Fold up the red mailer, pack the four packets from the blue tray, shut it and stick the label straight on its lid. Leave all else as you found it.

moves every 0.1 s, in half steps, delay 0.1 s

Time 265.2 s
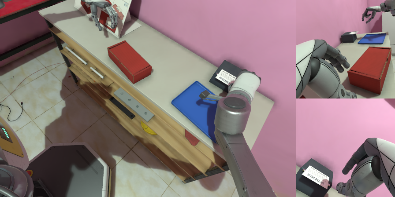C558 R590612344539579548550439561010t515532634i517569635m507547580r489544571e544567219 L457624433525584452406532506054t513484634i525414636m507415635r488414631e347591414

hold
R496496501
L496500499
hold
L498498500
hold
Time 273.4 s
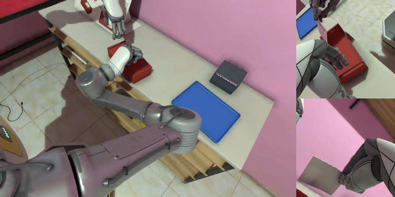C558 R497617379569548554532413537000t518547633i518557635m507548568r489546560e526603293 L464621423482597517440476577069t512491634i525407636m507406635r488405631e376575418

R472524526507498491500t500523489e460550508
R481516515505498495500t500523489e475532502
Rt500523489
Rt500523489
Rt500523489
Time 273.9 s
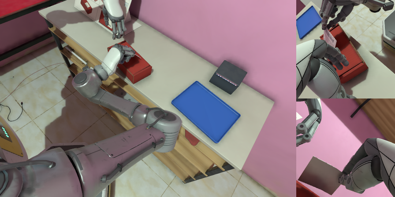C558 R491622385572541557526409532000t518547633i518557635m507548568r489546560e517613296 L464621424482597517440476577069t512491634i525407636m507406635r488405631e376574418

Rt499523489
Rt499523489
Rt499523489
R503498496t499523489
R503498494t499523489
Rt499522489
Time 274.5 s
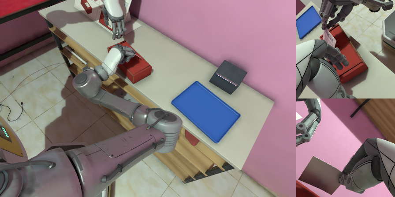C558 R492622385572541557526409532000t518547633i518557635m507548568r489546560e518613296 L464621424482597517440476577069t512491634i525407636m507406635r488405631e376574418

Rt499522489
Rt499522489
R500500500504502503500t499523490i506470483 L506498489
R500500502513508510500t499523490e474536496 L522498465497500495500
R502502502520514515500t499523490e462554494 L536500447495500491500
R502506502518512513500t499523490e464548495 L537502445497500491500
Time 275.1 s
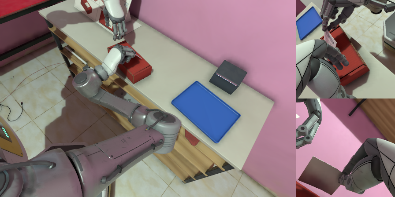C558 R492622385572541557530409528000t518546633i518556635m507548568r489546560e516616295 L466621421484597516440478577069t512491634i525407636m507406635r488405631e377575418

R500508500511508508500t499523489e473534494 L534502451497500491500
R500508500506504503500t499523489e481526491 L529504456497500491500
R500512498t499523489e488522488 L522506463497500493500
R499514496t499523490e488522486 L519508470497500495500
R495518495t499523490e486524484 L514508478499500496500
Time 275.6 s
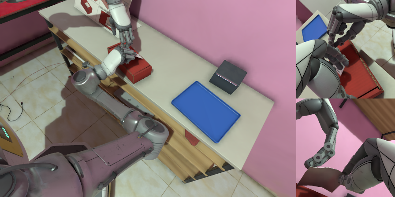C558 R492625386573541555538409517000t518546633i518556635m507548568r489546560e509625293 L475623408491599513439484577069t512491634i525407636m507406635r488405631e381579417

R489522490t499523489e479532481 L508508485
R486522488t499523489e477536478 L503510490
R490520488t499523489e479530479 L501514494
R493516491t499523489e484522483 L500514498
R497508495t499523489
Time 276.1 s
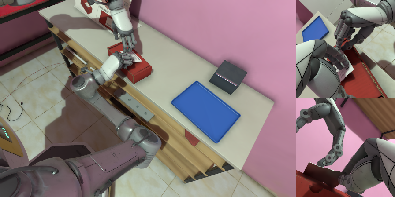C558 R490630384573541555538409517000t518546633i518556635m507548568r489546560e503633288 L477626405492599512438486577069t512491634i525407636m507406635r488405631e382582416

Rt499523489i506470482 L498500498
Rt498523490
Rt498523490
Rt499523490
Rt499523490i506470483
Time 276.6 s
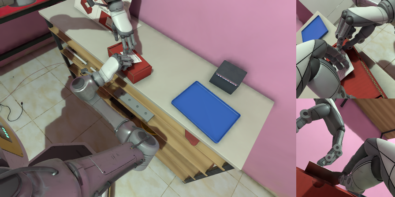C558 R489632384573541556538409517000t518546633i518556635m507548568r489546560e502635287 L477627405493599512438486577069t512491634i525407636m507406635r488405631e381582416

Rt499523489 L501498496
Rt499523489
Rt499523489
Rt498523490 L500498498
Rt498523490
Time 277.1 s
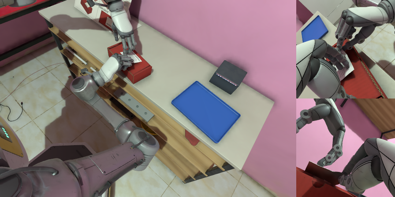C558 R489632384573541556538409517000t518546633i518556635m507548568r489546560e502635287 L477627405493599512438486577069t512491634i525407636m507406635r488405631e381582416

Rt498520491i505474486
Rt499509497i502489495
Rt500500499i500501500
Rt500499500
hold
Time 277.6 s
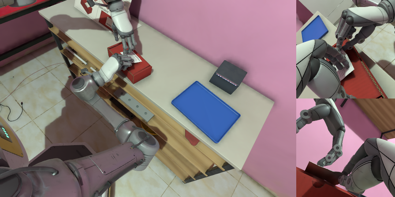C558 R489632384573541556538409517000t518545633i518558635m507548568r489546560e502635287 L477627405493599512438486577069t512491634i525407636m507406635r488405631e382582416

Rt500499500i500500499
Rt500498500i500502500
Rt499493500i499507500m500500502r500499502
Rt498486501i498512500m500499505r500499506
Rt497481500i499513500m500499504r500497507
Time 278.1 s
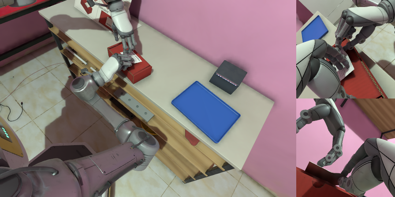C558 R489632384573541556538409517000t517542633i518560635m507548568r489546561e502635287 L477627405493599512438486577069t512491634i525407636m507406635r488405631e382582416

Rt497482500i499510500m500499507r500498507
Rt497482501m500500505r500499505
Rt497481502r500500504
R500504498t497481502m500500502
R502502500t497481502m500500502e493510493
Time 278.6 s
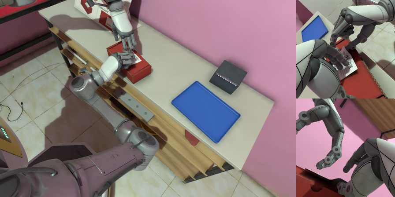C558 R489630383572541556538409517012t516532632i516574635m507547576r489543571e502634287 L477627405493599512438486577069t512491634i525407636m507406635r488405631e382582416

R504498503t497481501m500500502e489514490 L500508498
R505496505m500500502e491510493 L500520498
R503494505t498485501m500500502e493508495 L500526498
R504492503t498488501e491510495 L500526498
R502494500t499491501e489512494 L500524498
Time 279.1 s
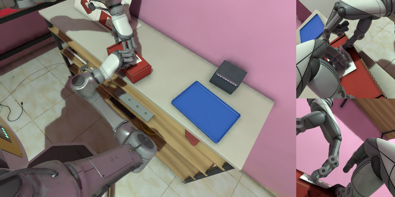C558 R490628384572541556538409518024t514520634i516574635m507547579r489543571e500637286 L477632405493599512438486577068t512491634i525407636m507407635r488405631e382584416

Rt499496501e489510492 L498522498500500500500
Rt500500501 L496524499i500498500
R500500500t501503500 L498526502m500498501
Rt501505500 Li500497500m500497501
Rt501506499
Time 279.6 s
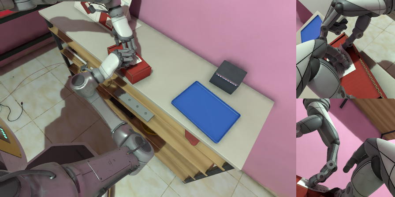C558 R490628384573540556538409517027t513517635i516574635m507547580r489543571e498638285 L478633405495599510438489578067t512491634i525409635m506409634r488405631e381586415

R502500498t501507500 Li499496500
R503500496t501506499 Li499495500m500495502
R502500490t501506500
R501500480t501505499 Li499495501
R501498470t501505499 Li499495501m500495503
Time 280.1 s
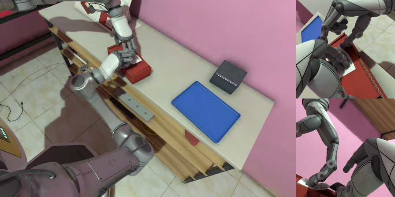C558 R489628384572540556538409517020t514524635i516574635m507547580r489543571e499639284 L477633405496599510438490578068t512491634i525408635m506407634r488405631e381586415

R500498464t501505499 L496524499i499496501m500496503
R494496459t501505499e499518469
R491494454t501505499e488528462 Li499502500m499503503
R493494465t501505499e486522470 Li499503500m497507503
Li500504500m496513504
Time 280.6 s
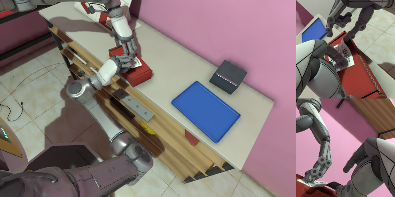C558 R488628376572540556538409517018t514526635i516574635m507547580r489543571e498643278 L478633404497600509439491579078t512492634i524403636m511392634r488405631e381587415

Li500503500m496516504
Rt501504498 Lm496518503
Lm496520503
Lm495522502
Lm495523502
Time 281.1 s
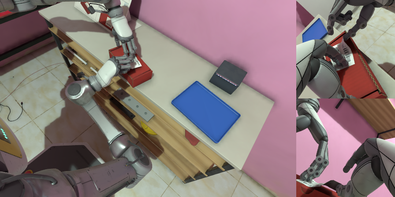C558 R488628375572540556538409517016t515528634i516574635m507547580r489543571e497644276 L478633403498600508439492579074t512492634i524406636m509396635r488405631e381587415

Lm496524501
Rt500501500 Lm498522500
R500500500t500498501
Li500502500m500507499
Lm501492500
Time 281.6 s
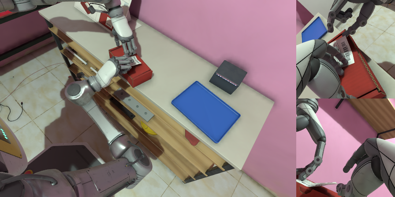C558 R488627374573540556538409517015t515529633i516574635m507547580r489543571e497644276 L478633404496600509438491578063t512492634i525402635m504422636r488405631e381587415

L495518503i500506501m502486500
L495494503i500507501m502486500
L496470501i500508501m502489500
R500498500 L498458500m501493500
R502496502500502500500 L499462496i500499500m500498500
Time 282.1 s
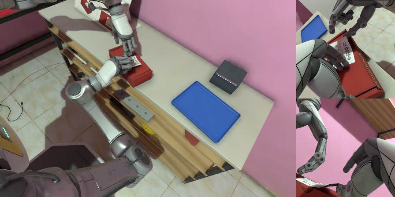C558 R488628375573541556538409517016t515528634i516574635m507547580r489543571e497644276 L477630405493599511438487578068t512491634i525409635m507406635r488405631e381585416

R505496509500504500500 L499480496
R508498513500504500500 L500494498i500497500m500501500
R509500518500506500500 Lm500501500
R509500520500506500500
R504498511
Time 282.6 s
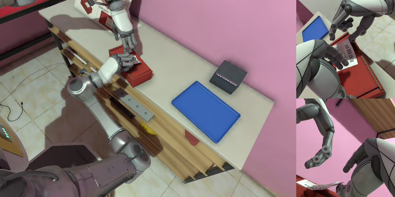C558 R490628378575541552538409516016t515528634i516574635m507547580r489543571e496643279 L477627405493599512438486577069t512491634i525406635m507406635r488405631e382582416

hold
hold
hold
R502500500493488491500 L490498513503502505500
R502498502485474481500 L482500528504506511500
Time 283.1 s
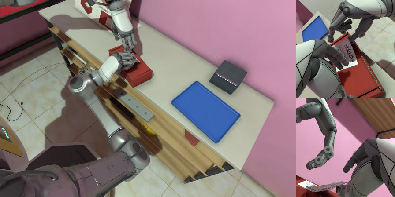C558 R491627380575541552538409517016t515528634i516574635m507547580r489543571e495643280 L477627405492599512439486578069t512491634i525406635m507406635r488405631e382582416

R502498502479470479500e569466472 L481498531504506511500
R502498502479470479500 L482498526504504511500
R502498502481470479500 L483498522505504509500
R500498500483470479500 L487500516505504507500
R500498500483472481500 L493502509
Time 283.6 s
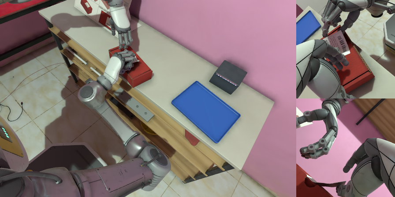C558 R491627381567537565511409540016t515528634i516574635m507547580r489543571e511635274 L472627413484597517444477580069t512491634i525406635m507406635r488405631e383579416

R502500500483474481500 L498504502
R502500500485474481500e553448484 L498510500
R500500500485474481500 L498518500
R500500500484474483500 L498524500
R500500500486478486500 L498524498
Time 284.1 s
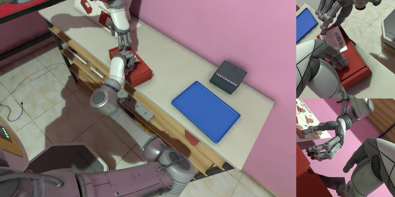C558 R491627382558536573487416553016t515528634i516574635m507547580r489543571e525623268 L471629415483597518445476580069t512491634i525406635m507406635r488405631e383580416

R500500500491486491500 L498514498
R500500498 L498508500
hold
hold
Lm500498502
Lm499497502
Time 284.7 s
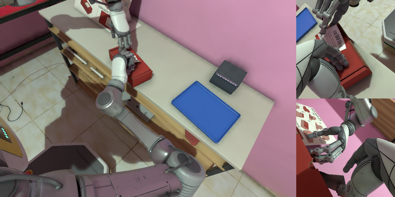C558 R490628382552538576475421556016t515528634i516574635m507547580r489543571e529617266 L471632414484597517445477580068t512491634i525407635m507408634r488405631e382581416

R500498502
Lm499496502
R498498502
Lm499495502
hold
R500500500 Lm499494502
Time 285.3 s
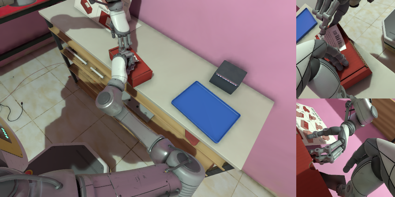C558 R490628383552538576475421556016t515528634i516574635m507547580r489543571e529617266 L471632414484597517445477580068t512491634i525406635m507408635r488405631e382582416

Rt500502501i500498501
Rt501503501i500497501
Rt501504500i500496500 Lm499494502
Rt501505500i500494500 Lm499493502
Rt501505500i500494500
Ri500495500
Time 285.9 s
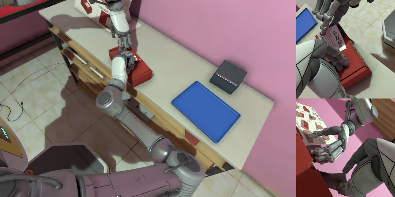C558 R490628383552538576475421556010t515532634i517570636m507547580r489543571e529617266 L471632414484597517445477580068t512491634i525406635m507408635r488405631e382582416

Rt501504500i501493500 Lm499492502
Rt501505500i501494500 Lm499492501
Ri501494500
Rt501505500i501493500
Rt501505500i501494500 Lm499492502
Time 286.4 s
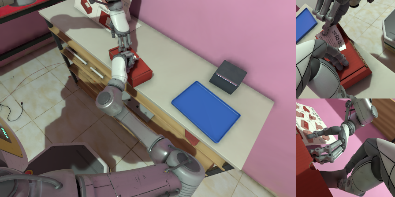C558 R490628383552538576475421556000t517539634i517561636m507547580r489543571e529617266 L471632414484597517445477580068t512491634i525406635m507407635r488405631e382582416

Rt501505500
R500500498t501505500 Lm499491502
Rt501506498i501492498
R503504496t502518492i503481492m500500497r500500497
R503506492t503528486i505470485
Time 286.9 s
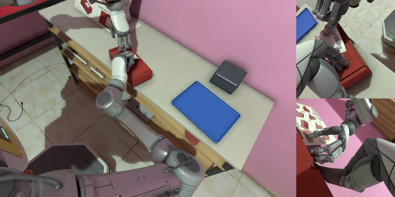C558 R490628383552538576475421556000t517542635i518556636m507547580r489543571e529617266 L471632414484597517445477580069t512491634i525406635m507407635r488405631e382581416

R503508490t504530485i506469483m500500496r500500497
R503508492t503530486i506470484m500500497r500500497 Lm499490502
R503508494t503529486i506470484m500500497r500500497
R501506494t503529486m500500497r500500497
R501502496t503529486m500500497r500501497
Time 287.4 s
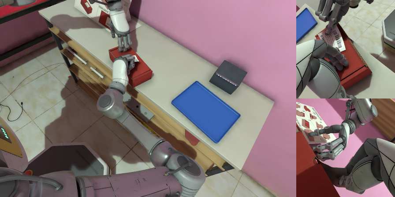C558 R491630381552538576475421556000t517544634i518554635m507547575r489544566e529617264 L471632414484597517444477580069t512491634i525406635m507407635r488405631e382581416

R500500498t503529486m500500497r500501497
Rt503529486m500500497r500501497
Rt503529486m500500497r500501497
R498498502494500497500t503529486m500501497 Lm498489502
R497494504485500494500t503529486r500501498e510480514
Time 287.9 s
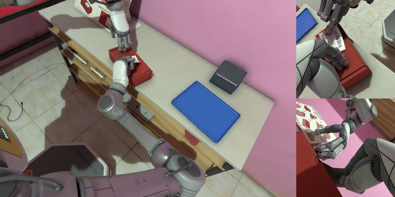C558 R491630381552538576475421556000t517544634i518554635m507547570r489545562e529618264 L471632415484597517444477580069t512491634i525406635m507407635r488405631e382581416

R497488508477500490500t503529486r500501499 Lm498489501
R494484511470500487500t503529486m500501499
R494484513466500485500t503529486r500501500e516454541
R494486513466500485500t503529486e513450545
R494488513468500487500t503529486e509452546
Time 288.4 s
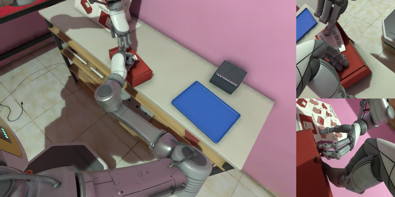C558 R491628383557548567468438572000t517544634i518554635m507549568r489546560e533610270 L471632415484597517445477580069t512491634i525406635m506407635r488405631e382582416

R492488513470500487500t503529486e505452547 Lm499489502
R493492509477500490500t503529486e502462539
Rt503529486
R500498498498500500500t503529486
R502498498t503529486
